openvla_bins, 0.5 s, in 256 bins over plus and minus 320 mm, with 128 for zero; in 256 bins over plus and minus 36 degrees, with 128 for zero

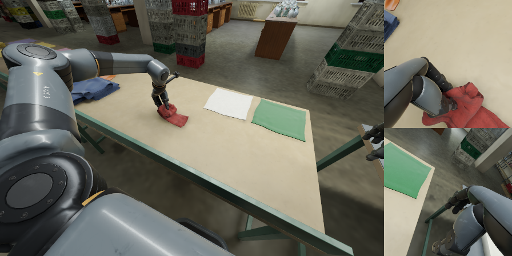R 528 54 374, 0 67 74, 69 -54 49, 70, tips 17 4 123, 27 90 125, 6 90 124, -16 90 121. L -151 -124 734, 24 80 55, 66 28 -70, 6, tips 16 -29 124, 24 -51 125, 6 -53 127, -13 -49 122. Base. Head 24 48. Camera 1314, 0 -67 -74

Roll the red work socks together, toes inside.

128 128 128 128 128 128 186 128 128 128 128 128 128 128 128 128 128 128 128 130 112 139 155 131 167 0 128 128 128 128 128 128 128 128 128 128 128 128 128 128 128 128 128
